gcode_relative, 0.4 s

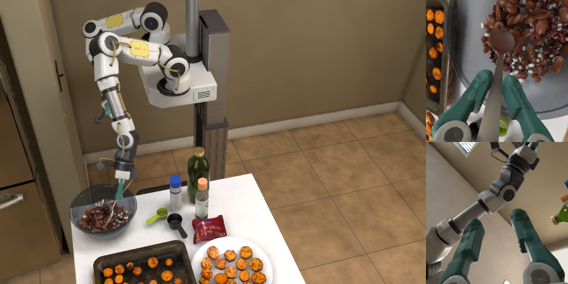R 311 211 217, 8 97 23, -45 24 -86, 30. L 336 536 137, 30 46 -84, -9 -86 -51, 10. Camera 370 1631 1346, -23 -70 -67, -96 28 3

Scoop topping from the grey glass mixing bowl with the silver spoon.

T2 G91 G1 X2.2 Y-4.1 Z-24.7 A6.8 B1.7 C-6.7 S0.1
